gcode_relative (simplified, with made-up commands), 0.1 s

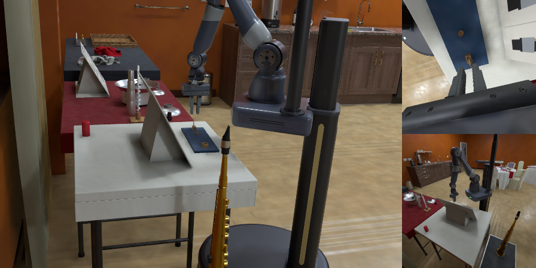R 361 -22 97, 0 0 -100, 87 50 0, 16. Base. Camera -177 1749 638, 26 -91 -33, -96 -29 5

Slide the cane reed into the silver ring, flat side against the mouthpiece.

G91 G1 X0.3 Y-0.3 Z-4.8
